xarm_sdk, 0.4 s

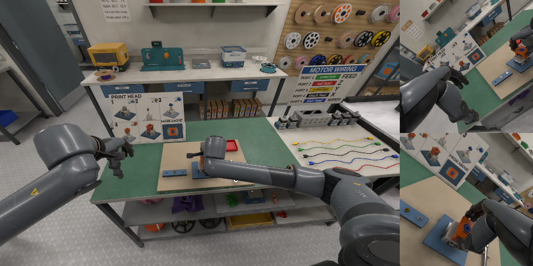R 572 -143 103, 1 1 -100, 99 -15 0, 45, tips 17 17 123, 26 78 125, 6 78 124, -13 40 63. L 488 157 264, 0 0 -100, -99 16 0, 68, tips 17 -5 124, 27 -89 125, 6 -89 124, -13 -40 67. Camera 133 -19 668, 73 -17 -66, -22 -98 0
right.set_servo_cartesian([571.5, -143.4, 102.6, 179.8, -0.6, 81.6])
right.set_gripper_position(397)
right.move_thumb(16.7, 16.6, 123.4)
right.move_index(26.4, 77.8, 124.6)
right.move_middle(5.6, 78.1, 124.2)
right.move_ring(-13.2, 40.4, 63.1)
left.set_servo_cartesian([488.4, 156.6, 264.2, -179.9, 0.0, -99.1])
left.set_gripper_position(598)
left.move_thumb(16.8, -4.7, 123.8)
left.move_index(27.4, -88.7, 125.0)
left.move_middle(5.6, -88.9, 124.4)
left.move_ring(-13.1, -40.3, 66.7)

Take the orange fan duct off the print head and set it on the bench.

right.set_servo_cartesian([570.9, -143.1, 105.7, 179.8, -0.6, 81.7])
right.set_gripper_position(262)
right.move_thumb(19.7, 49.4, 114.6)
right.move_index(24.4, 57.8, 120.7)
right.move_middle(5.6, 61.2, 120.3)
right.move_ring(-13.2, 40.9, 58.7)
left.set_servo_cartesian([488.1, 156.6, 264.4, -179.9, 0.0, -99.1])
left.set_gripper_position(604)
left.move_thumb(16.9, -4.0, 123.4)
left.move_index(27.5, -88.9, 125.0)
left.move_middle(5.6, -88.7, 124.5)
left.move_ring(-13.1, -40.4, 66.7)
